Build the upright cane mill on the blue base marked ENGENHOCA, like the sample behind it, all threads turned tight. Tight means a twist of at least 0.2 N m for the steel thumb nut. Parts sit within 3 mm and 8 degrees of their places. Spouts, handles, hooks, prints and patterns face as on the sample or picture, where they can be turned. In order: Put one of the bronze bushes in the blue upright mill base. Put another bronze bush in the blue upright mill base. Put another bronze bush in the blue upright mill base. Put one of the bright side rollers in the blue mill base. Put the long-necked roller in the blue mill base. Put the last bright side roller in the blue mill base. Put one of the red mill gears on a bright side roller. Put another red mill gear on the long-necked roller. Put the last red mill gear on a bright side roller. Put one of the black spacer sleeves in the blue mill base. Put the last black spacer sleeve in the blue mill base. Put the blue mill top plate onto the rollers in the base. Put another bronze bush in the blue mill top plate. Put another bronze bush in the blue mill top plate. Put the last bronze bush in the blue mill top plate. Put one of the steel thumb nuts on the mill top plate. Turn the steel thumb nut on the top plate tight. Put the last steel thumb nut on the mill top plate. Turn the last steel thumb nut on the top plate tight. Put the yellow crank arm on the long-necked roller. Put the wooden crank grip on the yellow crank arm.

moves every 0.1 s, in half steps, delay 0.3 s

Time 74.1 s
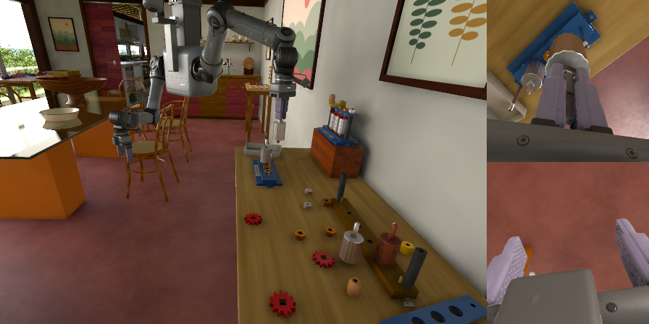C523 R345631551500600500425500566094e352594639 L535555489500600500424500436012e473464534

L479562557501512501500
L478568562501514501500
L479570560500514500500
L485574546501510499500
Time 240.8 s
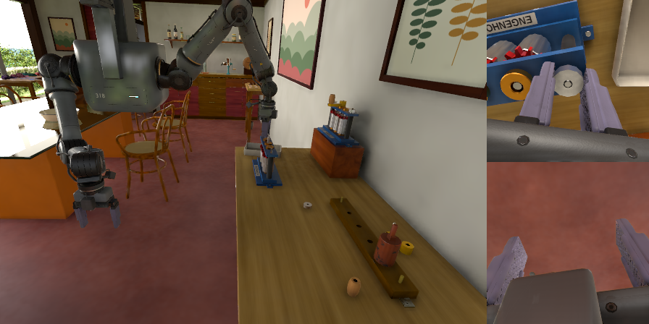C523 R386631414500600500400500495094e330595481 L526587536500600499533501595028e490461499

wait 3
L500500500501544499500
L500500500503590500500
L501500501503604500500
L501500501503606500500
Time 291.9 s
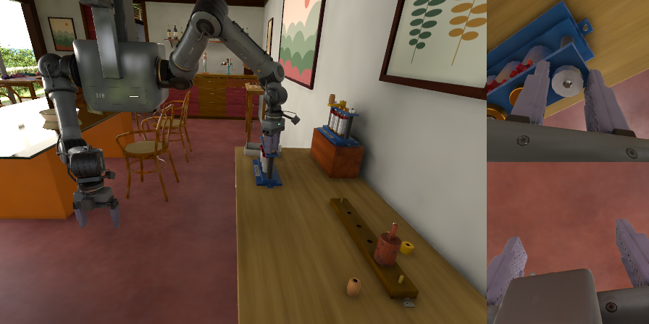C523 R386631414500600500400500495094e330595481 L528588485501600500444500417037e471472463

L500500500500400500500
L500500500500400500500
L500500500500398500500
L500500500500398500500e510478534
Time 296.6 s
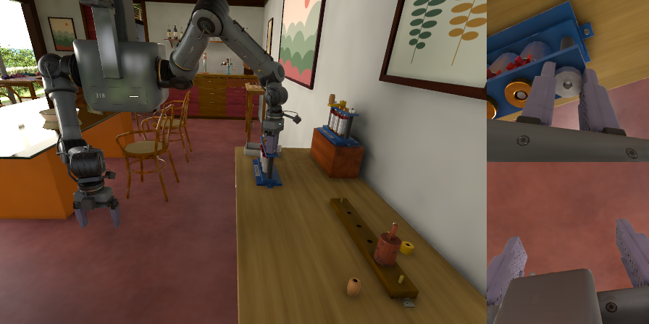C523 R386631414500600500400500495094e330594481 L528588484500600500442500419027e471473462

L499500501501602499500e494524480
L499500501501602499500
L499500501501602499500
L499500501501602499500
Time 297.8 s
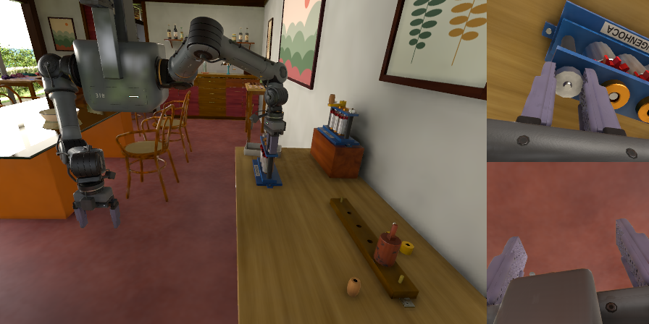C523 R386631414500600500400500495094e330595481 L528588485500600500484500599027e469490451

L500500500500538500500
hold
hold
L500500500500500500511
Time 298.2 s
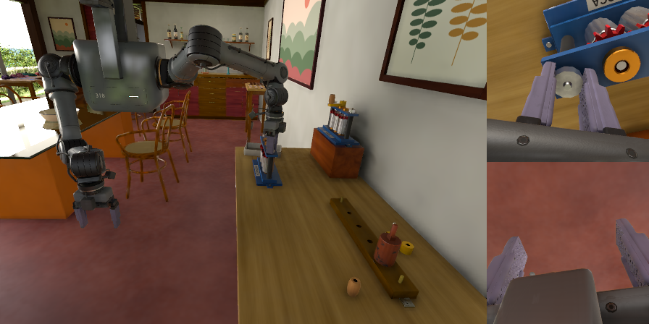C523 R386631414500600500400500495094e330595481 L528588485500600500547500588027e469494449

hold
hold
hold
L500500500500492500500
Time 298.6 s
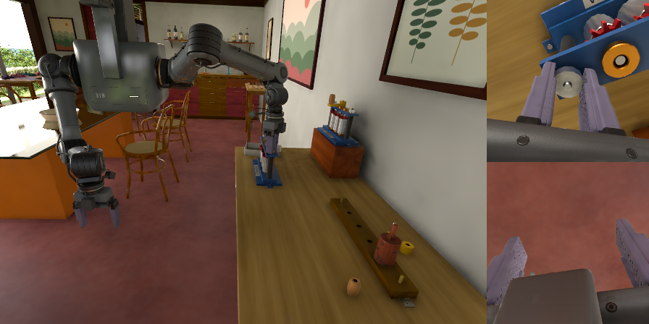C523 R386631414500600500400500495094e330595481 L528588485500600500552500586027e469493449

L500500500499456499500
L500500500499418499500e500474511
L500500500500400500500
L500500500500398500500
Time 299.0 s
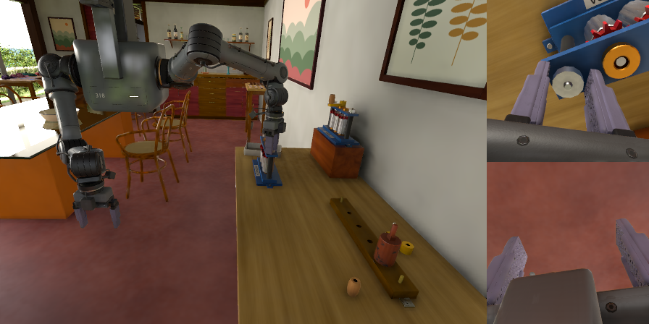C523 R386631414500600500400500495094e330595481 L528588485500600500545500589038e469493449

L500500500500398500500
L500500500500398500500e503470517
L500500500500398500500
L500498500500398500500
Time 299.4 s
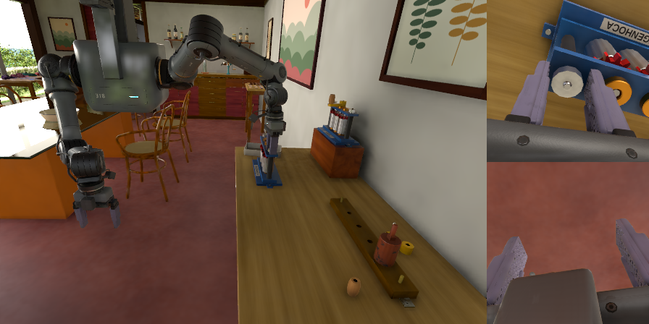C523 R386631414500600500400500495094e330595481 L528588485500600500472500596038e469488452

L500500500500398500500
L500500500499398499500e503470520
L500500500499398499500
L500500500500398500500
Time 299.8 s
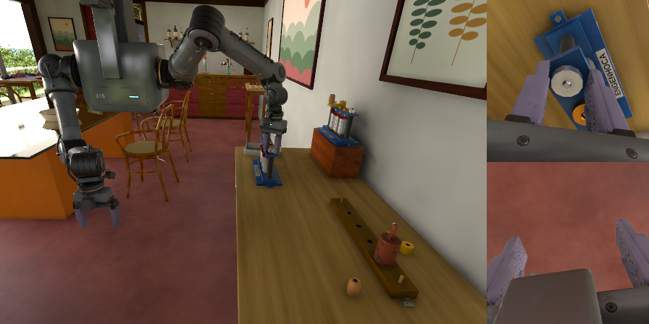C523 R386631414500600500400500495094e330595481 L528588485500600500412500548038e469482455

L500500500500398500500
L500500500500398500500e505472524
L500500500500398500500
L500498500500398500500
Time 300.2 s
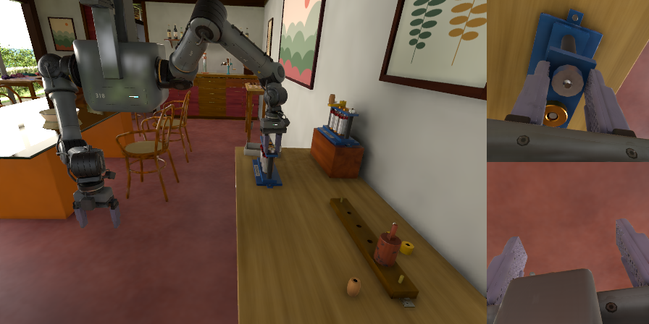C523 R386631414500600500400500495094e330595481 L528588485501600500404501472038e470476459

L500500500499398499500
L500500500499398499500e508474527
L500500500500398500500
L500500500500398500500
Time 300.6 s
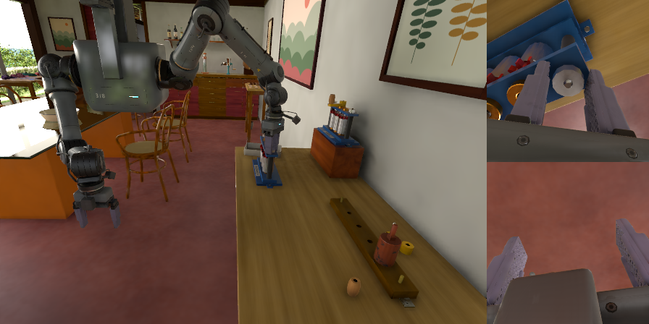C523 R386631414500600500400500495094e330595481 L528588485501600500452500412038e472471464

L500500500500398500500
L500500500500398500500e510478534
L500500500500398500500
L500500500500398500500
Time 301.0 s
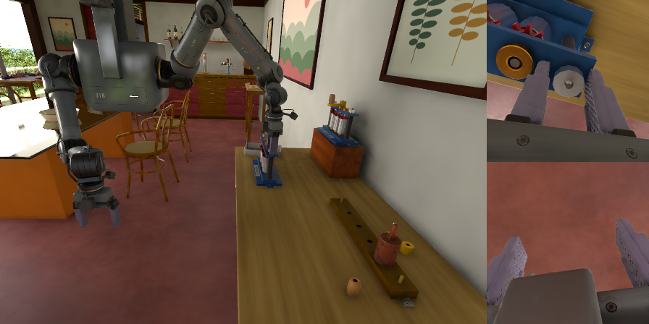C523 R386631414500600500400500495094e330594481 L528588485501600500529500404038e473466470

L500500500500400500500
L500500500500400500500
L500500500500398500500e513484539
L500500500500398500500
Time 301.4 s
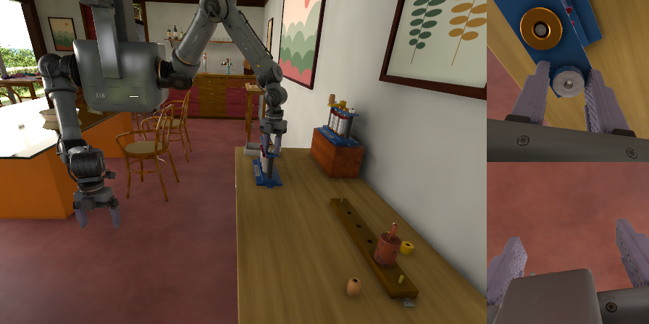C523 R386631414500600500400500495094e330595481 L528588485500600501588500452038e475461477

L500500500500398500500
L500500500500400500500
L500498500499414499500
L500500500499434499500
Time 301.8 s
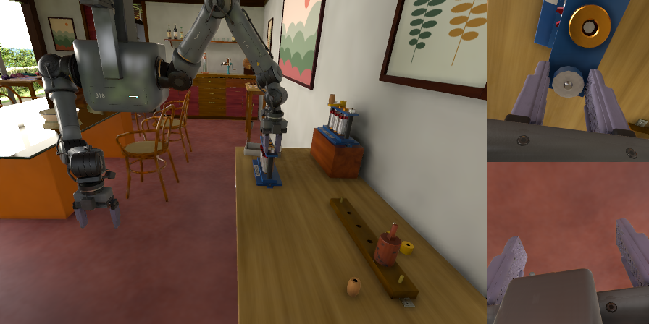C523 R386631414500600500400500495094e330595481 L528588485500600501596500528038e478458485

L500500500500462500500
hold
hold
L500500500500502500479
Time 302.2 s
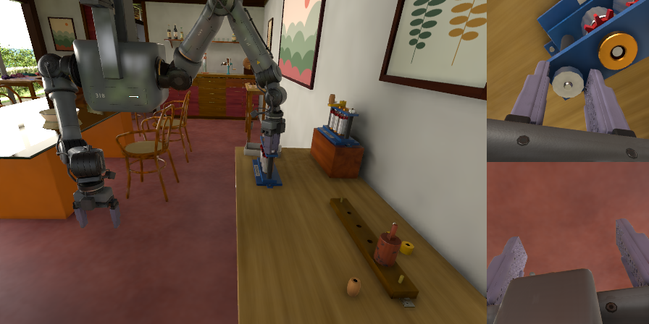C523 R386631414500600500400500495094e330595481 L528588485500600500564500577038e480456491

L500500500
hold
hold
hold
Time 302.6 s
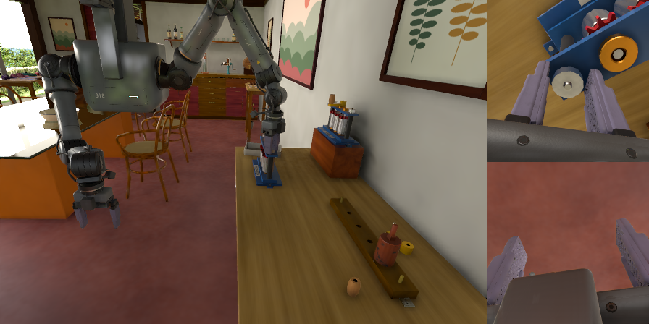C523 R386631414500600500400500495094e330595481 L528588485500600500563500578037e480456491

hold
L500500500500544500500
L500500500500586500500e491506475
L500500500500600500500
L500500500500602500500
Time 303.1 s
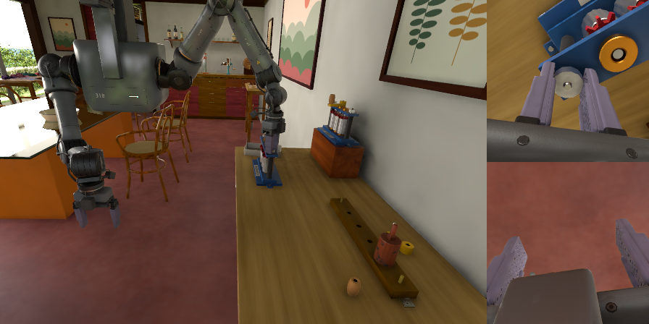C523 R386631414500600500400500495094e330595481 L528588485500600500567500575028e480456491

L499500499500602500500
L499500499500602500500
L499500499500602500500e489512468
L499500499501602499500
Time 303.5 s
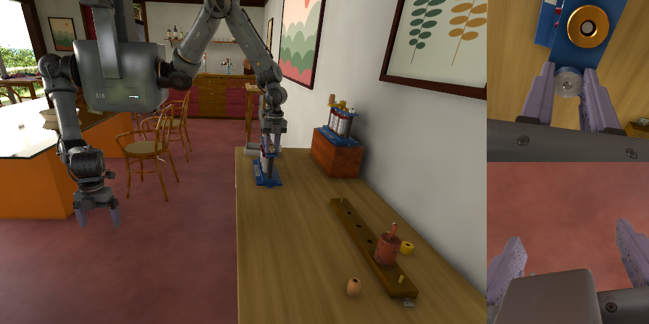C523 R386631414500600500400500495094e330595481 L528588485500600500600500507028e478458485

L499500499501602499500
L499500499501602499500e489516471
L497500500501602499500
L497500500501596499500
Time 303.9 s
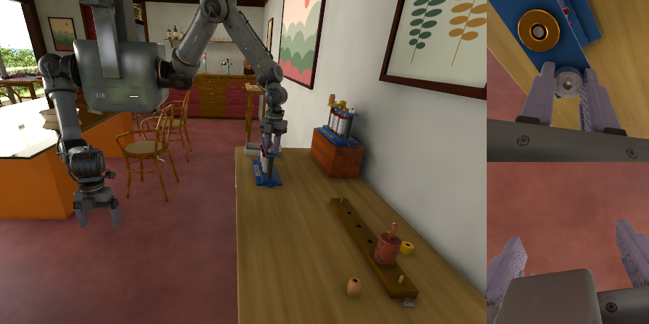C523 R386631414500600500400500495094e330594481 L528588485500600500576500435028e476462477

L497500500501572499500
L497500500501548499500
L497500500501536499500
L497500500501534499500
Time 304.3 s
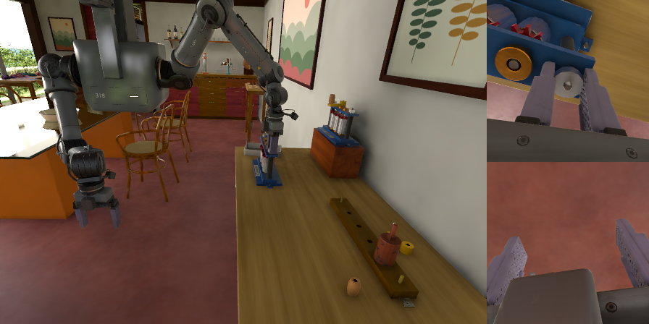C523 R386631414500600500400500495094e330594481 L528588485500600500512500401028e474466470

L497500500501534499500
L497500500501538499500
L497500500501562499500e493510488
L497500500501588499500
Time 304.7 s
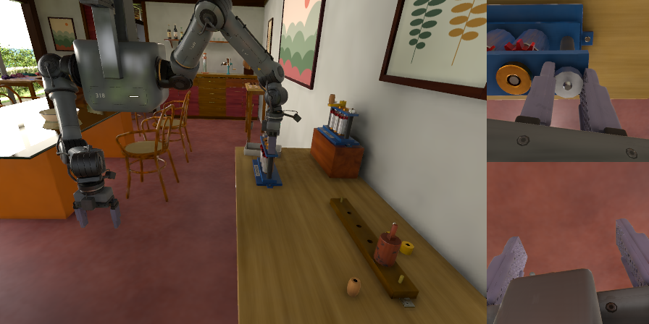C523 R386631414500600500400500495094e330594481 L528588485500600500482500402028e473468467

L496500502501598499500
L497500503501600499500
L497500503501602499500
L499500501501602499500e491522478
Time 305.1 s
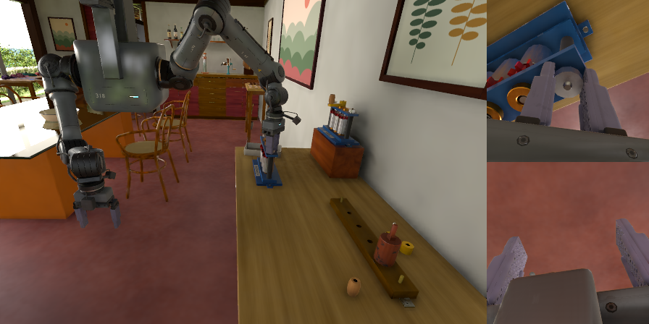C523 R386631414500600500400500495094e330595481 L528588484500600499434499425028e472471465

L499500501501602499500
L499500501500602497500
L499500501500602497500
L500500503500602497500e494522483
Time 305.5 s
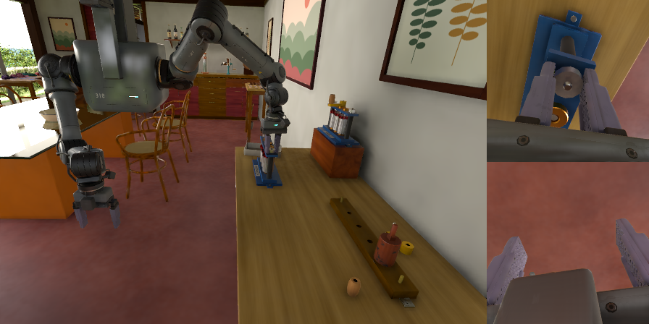C523 R386631414500600500400500495094e330595481 L528588484499600500400499493028e471477459

L500500503500602497500
L500500503500602497500
L500500503499602499500
L501500501499600499500e497520489
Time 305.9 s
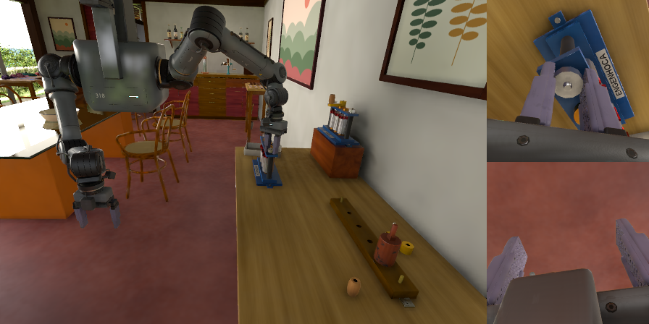C523 R386631414500600500400500495094e330595481 L528588484499600500425500566028e470482455

L501500501499602499500
L500500500499600499500
L500500500499586499500
L500500500500566500500
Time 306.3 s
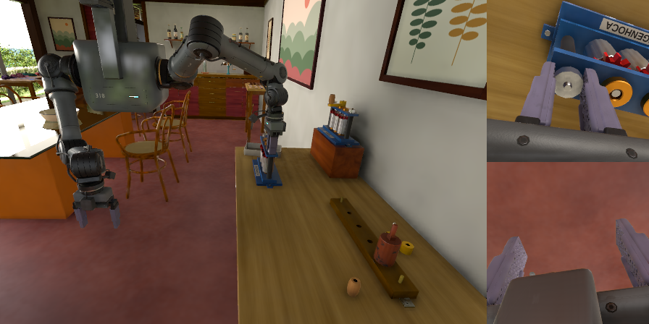C523 R386631414500600500400500495094e330595481 L528588485500600500493500600028e469488451

L500500500500536500500
L500500500500512500500
hold
hold
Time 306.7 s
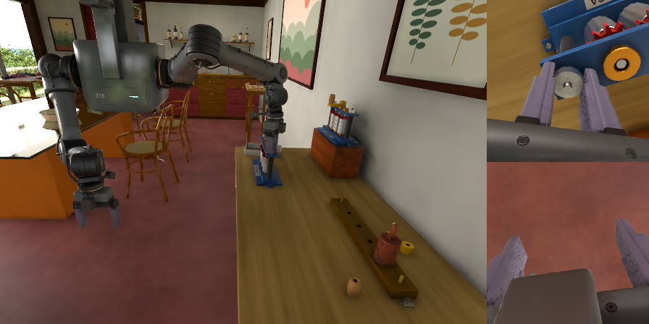C523 R386631414500600500400500495094e330595481 L528588485500600501549499587028e468494449

L500500500500500500510
hold
hold
hold
L500500500500492500500
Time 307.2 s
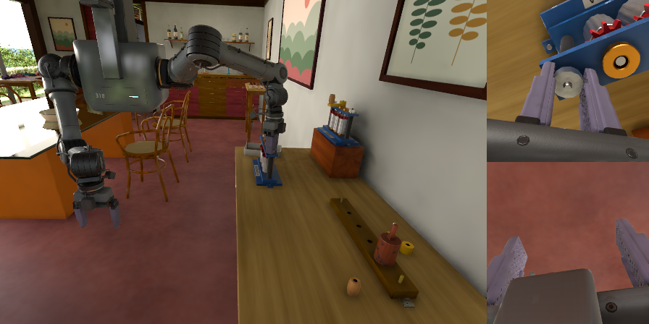C523 R386631414500600500400500495094e330595481 L528588485500600501552499586028e468494449

L500500500499454499500e503482508
L500500500499416499500
L500500500499400501500
L500500500499398501500e505472515
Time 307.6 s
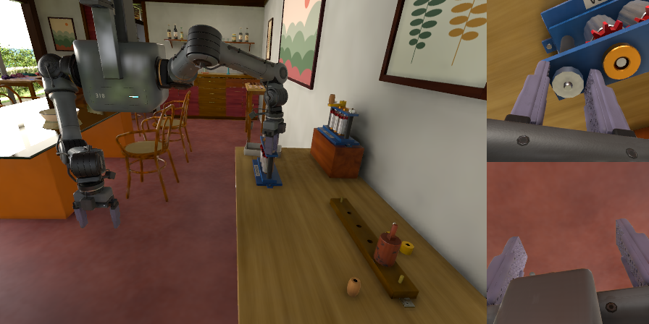C523 R386631414500600500400500495094e330595481 L528588485500600500545499589038e468494449

L500500500500396500500
L500500500500396500500
L501500499500396500500e503474514
L500500500500396500500
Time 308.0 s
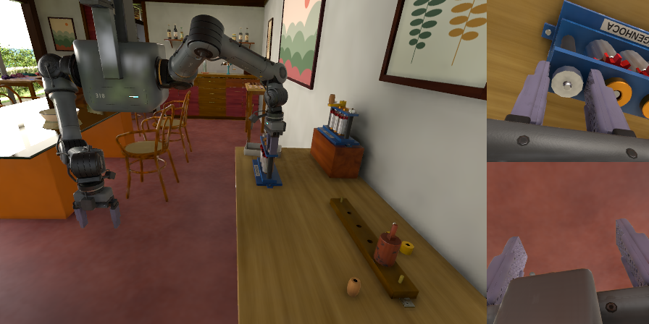C523 R386631414500600500400500495094e330595481 L528588485500600500471500596038e469488452

L500500500500396500500e502470518
L500500500500398500500
L500500500500398500500
L500500500500396500500e503472520
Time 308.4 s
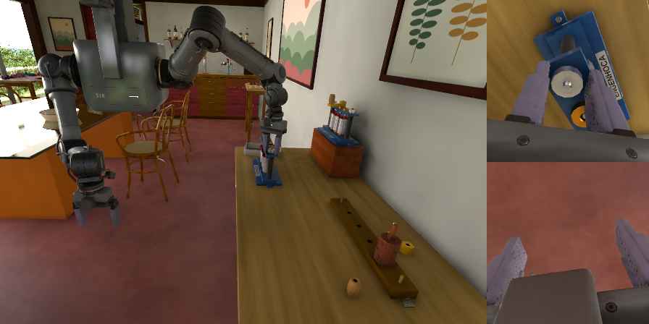C523 R386631414500600500400500495094e330595481 L528588485500600500411500545038e470482455

L500500500500396500500
L500500500500396500500
L500500500500396500500
L500498500500396500500e504472525
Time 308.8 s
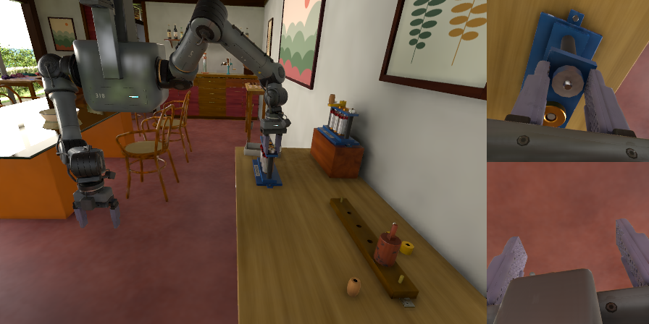C523 R386631414500600500400500495094e330595481 L528588485500600500405500468038e471476459

L500500500500396500500
L500500500500396500500
L500500500501396499500e505474527
L500500500501398499500
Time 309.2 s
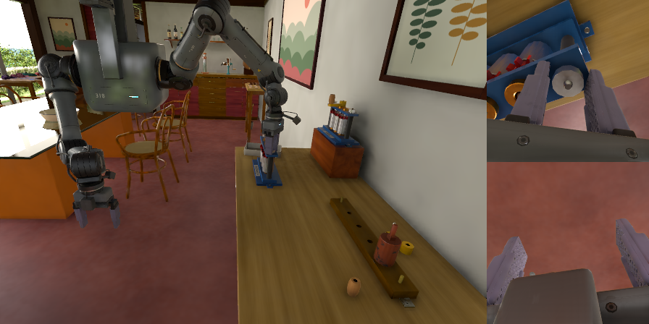C523 R386631414500600500400500495094e330595481 L528588485500600500457500410038e472471465

L500500500499398499500
L500500500499396499500
L500500500500396500500
L499500499500396500500e513480536
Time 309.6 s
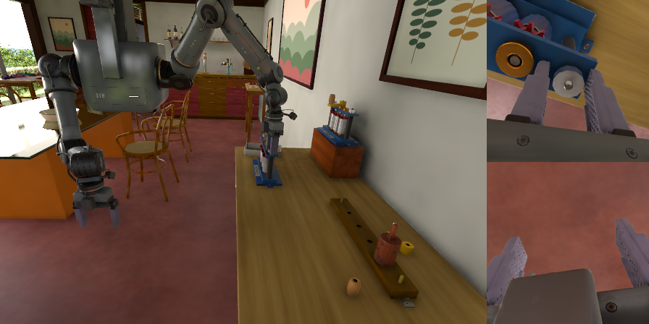C523 R386631414500600500400500495094e330595481 L528588485501600500534500406038e474466471

L500498500500396500500
L500500500500400500500
L500500500500414500500
L500500500500434500500
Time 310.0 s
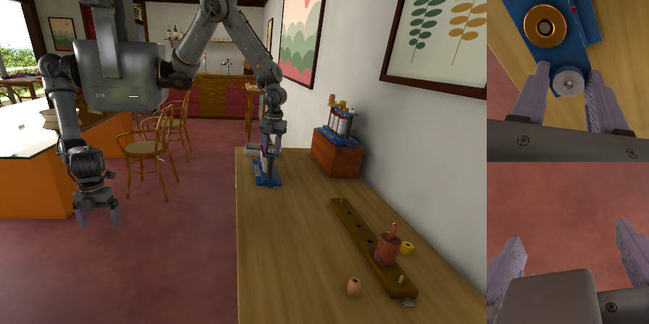C523 R386631414500600500400500495094e330594481 L528588485501600500591500460038e476461478

L500500500500462500500
hold
hold
L500500500500500500479
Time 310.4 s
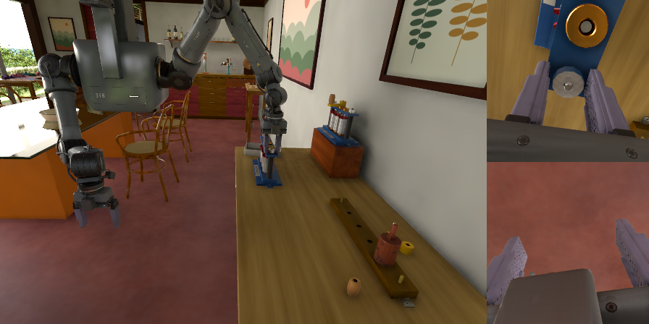C523 R386631414500600500400500495094e330594481 L528588485500600501599500517038e478459483

hold
hold
hold
hold
hold
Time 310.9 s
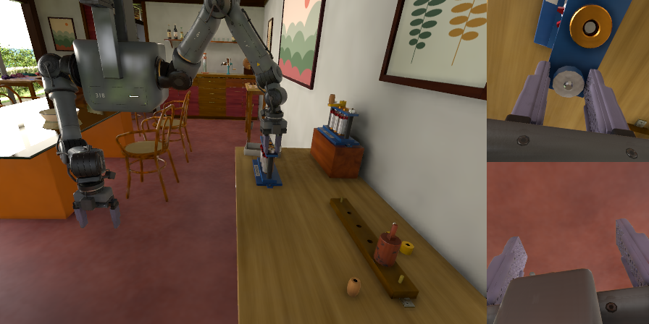C523 R386631414500600500400500495094e330594481 L528588485500600501598500520030e478458484

L499500501500546500500
L499500501500590500500
L499500501500602500500e489514471
L499500501500604500500
L499500501501604501500
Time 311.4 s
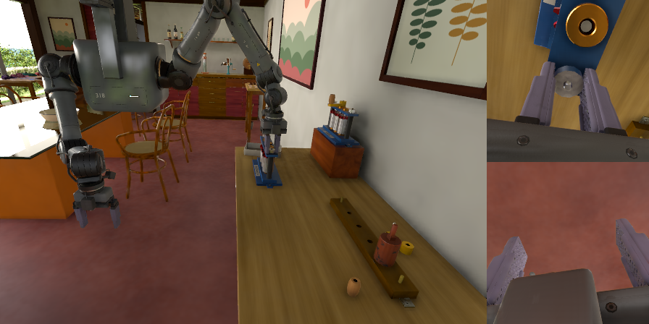C523 R386631414500600500400500495094e330594481 L528588485501600500600499505028e478459482

L499500501501604501500
L499500501501604501500e492518471
L499500501503604500500
L499500501503604500500
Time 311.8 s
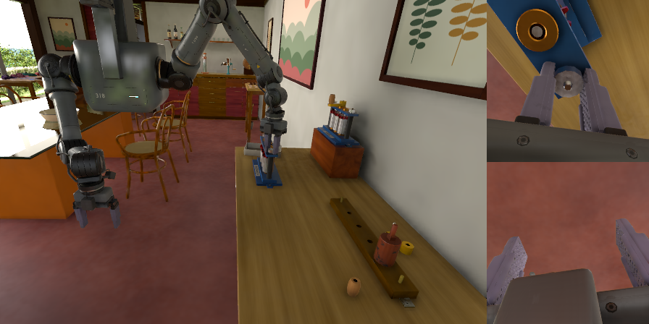C523 R386631414500600500400500495094e330595481 L528588485501600500574499433028e475463475

L499500501503604500500
L499500501501604499500e489522473
L499500501501604499500
L499500501501604499500
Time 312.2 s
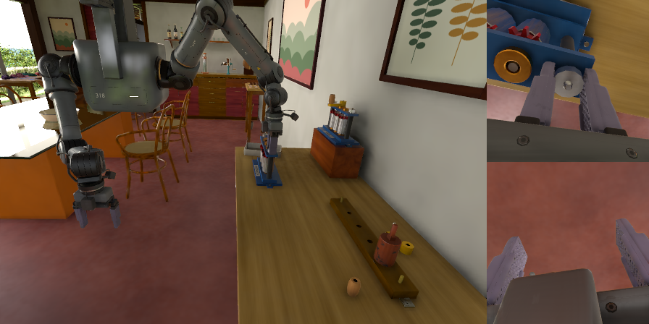C523 R386631414500600500400500495094e330595481 L528588485500600499503499400028e473467469

L499500501501604499500e491524472
L499500501501604499500
L499500501501604499500
L499500501501604499500e491524478
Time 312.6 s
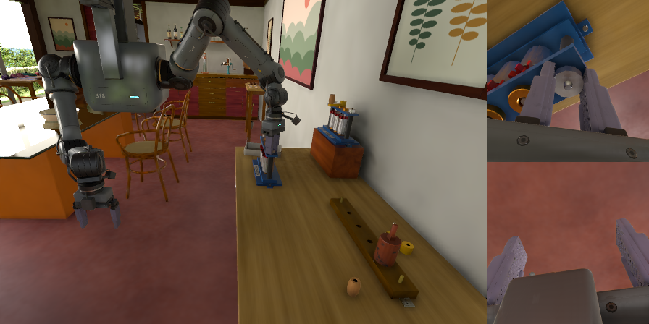C523 R386631414500600500400500495094e330595481 L528588485500600499430499428028e472473463

L499500501500600497500
L499500501500482500500
hold
hold
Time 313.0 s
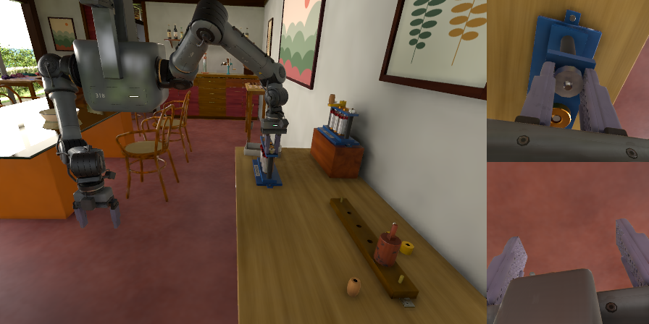C523 R386631413500600500400500495094e330595481 L528588485499600500400499499028e471478458

hold
hold
L499500501500504500500
L499500501500510500500
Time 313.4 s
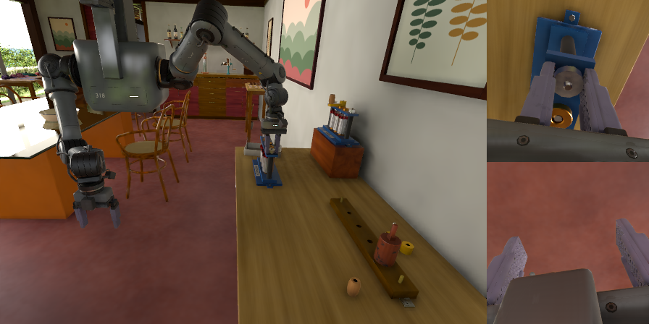C523 R386631414500600500400500495094e330595481 L528588485500600499400500492028e471478458

hold
L499500501500508500500
hold
hold
L499500501501504501510
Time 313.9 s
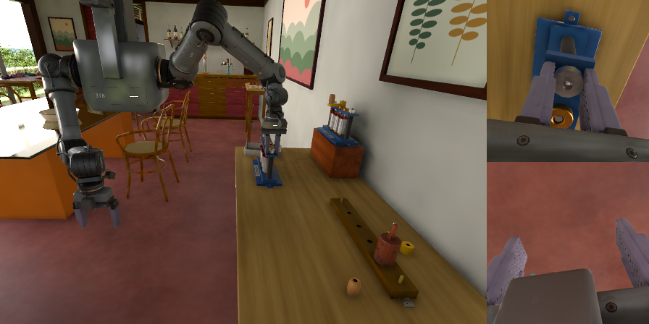C523 R386631413500600500400500495094e330595481 L528588485500600499400500494028e471478458

hold
hold
hold
hold
hold
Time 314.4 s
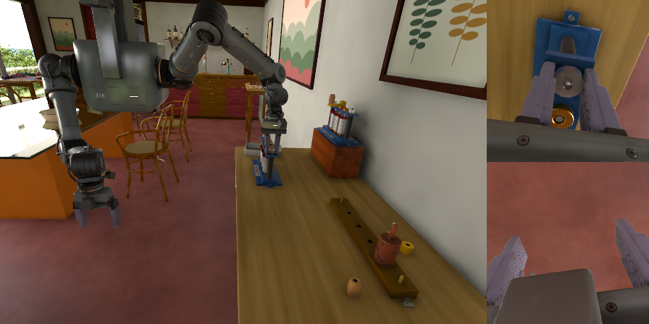C523 R386631414500600500400500495094e330595481 L528588485500600499400499496033e471478458

L507476498500498500510
L514456497500494500500
L537462493500482500500
L559476490500472500500
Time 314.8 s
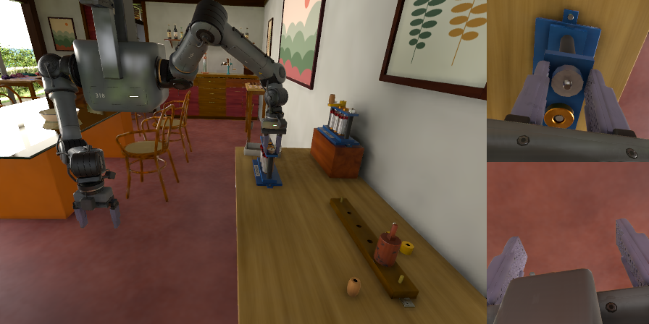C523 R386631414500600500400500495094e330595481 L528588485499600500400499497045e471478458

L570490489501468499500
L569500488501468499500
L553504490500474500500
L537502493499482499500
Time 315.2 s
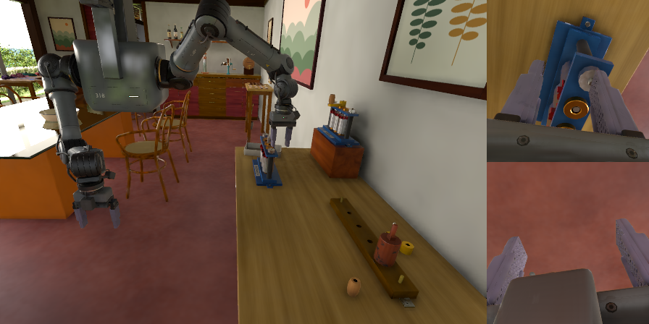C523 R386631414500600500400500495094e330595481 L538580483500600500402500481048e473475462

L520502497499490499500
hold
hold
hold
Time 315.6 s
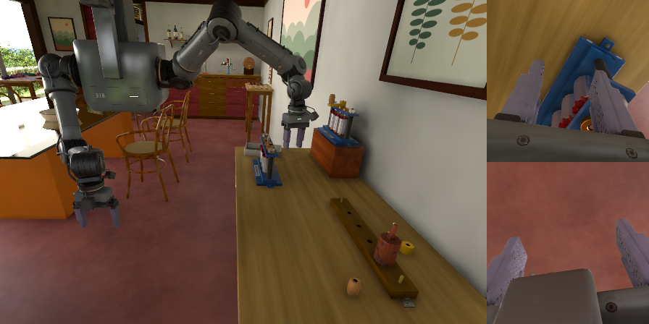C523 R386631414500600500400500495094e330595481 L548581481500600500407500464048e481476468

B499502498
B498509493
B496518486
B493527479
B490536472
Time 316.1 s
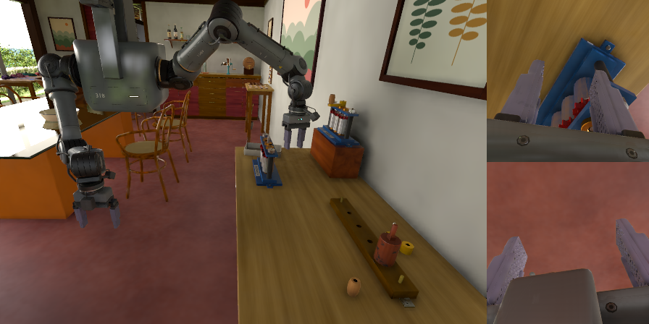C523 R385631414500600500400500496094e330595482 L549581481500600500407500464048e482476468

B489544466
B488551461
B487557456
B486561453
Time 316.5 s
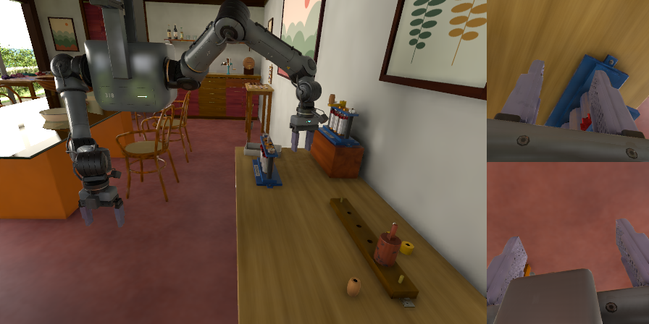C523 R389631416500600500400500502094e338595487 L556581473500600500405500469048e489476464

B486563451
B486565449
B485565449
B485563451
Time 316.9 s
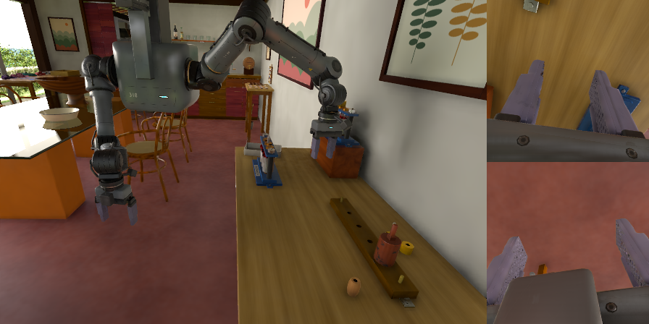C523 R399631421500600500401500515094e358595498 L572581455500600500402500482048e504476455

B486560453
B487557456
B488551460
B490544465
